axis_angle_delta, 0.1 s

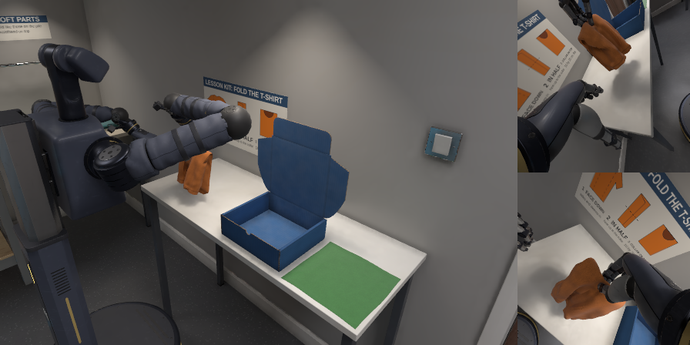R 443 -35 1043, -1 0 -100, 97 25 -1, 0, tips 15 44 122, 17 60 126, 3 57 125, -13 52 122, -27 53 109. L 386 210 933, 8 -15 -99, -53 83 -16, 96, tips 15 12 123, 21 -106 124, 4 -106 125, -12 -107 122, -28 -101 104. Base. Camera -269 -1077 1549, 64 63 -44, 70 -71 1

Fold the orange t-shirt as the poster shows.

right position: -0.2 -0.2 0.4; rotation: -0.11 -0.03 0.99 0.4; thumb: 0.4 2.6 -1.4; index: 0.2 -2.1 -0.8; middle: 0.2 -0.9 -0.4; ring: 0.0 0.0 0.0; little: 0.0 0.0 0.0
left thumb: 0.0 0.0 0.0; index: 0.0 0.0 0.0; middle: 0.0 0.0 0.0; ring: 0.0 -0.1 0.0; little: -0.1 -0.3 -0.2
base: 0.0 0.0 0.0
